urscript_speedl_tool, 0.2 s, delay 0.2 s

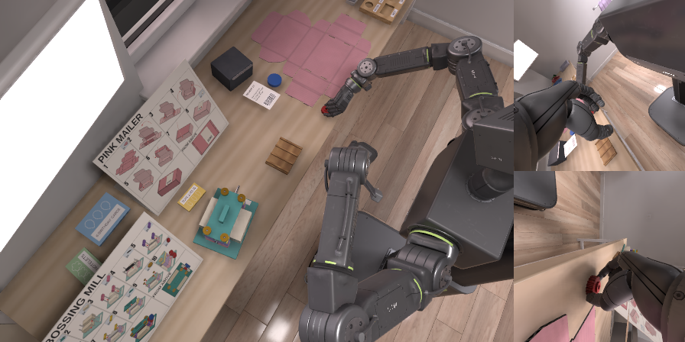R 287 1166 738, -67 73 12, -16 0 -99, 15, tips 14 20 104, 14 58 105, 6 37 55, -8 33 50, -17 33 45. L 261 805 340, 0 100 0, -65 0 -76, 34, tips 13 -16 104, 20 -62 105, 5 -63 105, -8 -34 55, -18 -33 50. Base. Camera 1178, 2 92 38, 100 -2 0

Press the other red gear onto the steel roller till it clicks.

speedl(in_tool([-0.114, 0.098, -0.022, -0.10, 0.26, 0.52]), a=5) # right
rq_move(254) # right
set_thumb([0.000, 0.000, 0.000]) # right
set_index([0.000, 0.000, 0.000]) # right
set_middle([0.000, 0.005, -0.005]) # right
set_ring([0.000, 0.000, 0.000]) # right
set_little([-0.001, 0.005, -0.003]) # right
speedl(in_tool([0.000, 0.000, 0.000, 0.00, 0.00, 0.00]), a=5) # left
rq_move(148) # left
set_thumb([0.000, 0.000, 0.000]) # left
set_index([0.000, 0.000, 0.000]) # left
set_middle([0.000, 0.000, 0.000]) # left
set_ring([0.000, 0.000, 0.000]) # left
set_little([0.000, 0.000, 0.000]) # left
set_base([0.000, 0.000, 0.00])
